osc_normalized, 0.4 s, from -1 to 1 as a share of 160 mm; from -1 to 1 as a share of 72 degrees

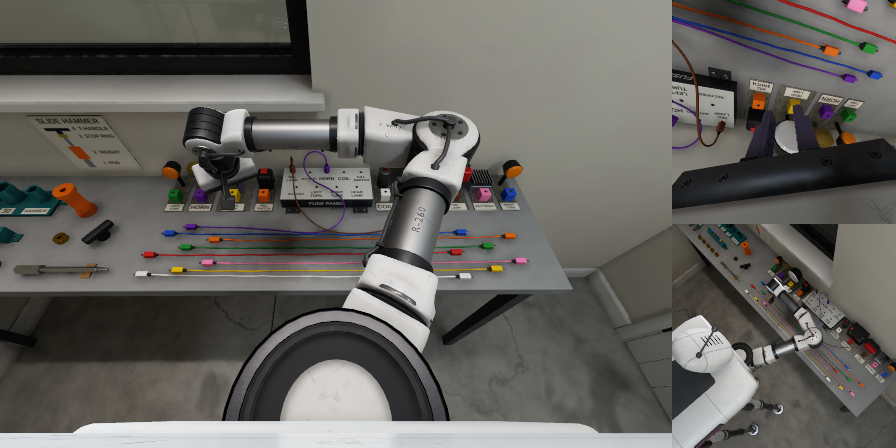R 681 240 960, 30 16 -94, -48 88 -1, 24. Base. Head 0 55. Camera 242 0 1449, 57 0 -82, 0 -100 0

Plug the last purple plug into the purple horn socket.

[-0.010, 0.354, -0.191, 0.152, -0.148, 0.418, 0.57, 0.000, 0.000, 0.000, 0.000, 0.000]
